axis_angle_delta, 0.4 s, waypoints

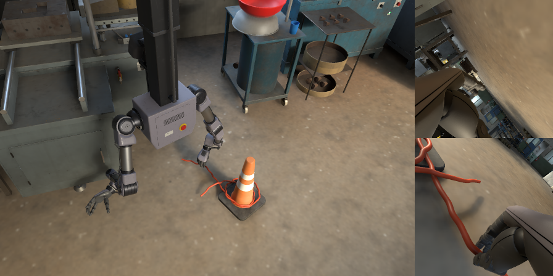R 89 -351 61, 6 2 -100, -47 88 -1, 7, tips 15 35 125, 21 58 128, 5 55 126, -11 46 120, -28 48 109. L 29 486 257, -82 55 -15, -57 -80 19, 96, tips 15 12 123, 26 -105 124, 5 -106 125, -16 -106 122, -40 -102 103. Base. Camera -1132 616 2003, 54 -43 -72, -59 -80 4

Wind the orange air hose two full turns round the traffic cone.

right position: 0.2 -0.2 -0.6; rotation: -0.60 -0.37 -0.71 3.9; gripper: 0.0; thumb: 0.2 2.5 -1.0; index: -0.1 -1.9 -0.8; middle: 0.0 -0.6 -0.3; ring: 0.0 -0.1 0.0; little: 0.0 0.0 0.0
left position: 0.3 0.0 0.0; rotation: -0.09 -1.00 -0.03 0.1
base: 0.0 0.0 0.0
